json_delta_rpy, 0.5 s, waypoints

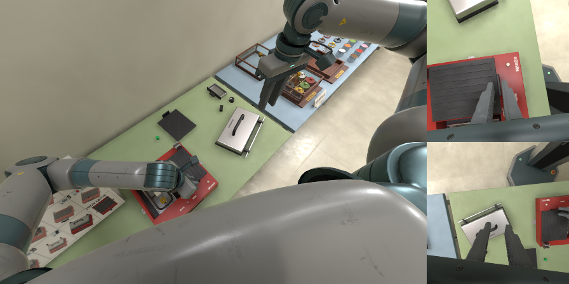R 407 -300 380, 0 0 -100, -19 98 0, 30. L 318 -2 115, 13 -27 -96, -91 -42 0, 17. Base. Camera 117 -21 780, 46 -16 -87, -32 -95 0

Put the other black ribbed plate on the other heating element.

{"right": {"position": {"x": 0.3, "y": -1.0, "z": -0.4}, "rotation": {"roll": 0.1, "pitch": 0.0, "yaw": 0.0}}, "left": {"position": {"x": -3.1, "y": 4.3, "z": 26.7}, "rotation": {"roll": 15.2, "pitch": 7.8, "yaw": 1.0}}, "base": {"forward": 0.0, "left": 0.1, "turn_left": 0.0}}
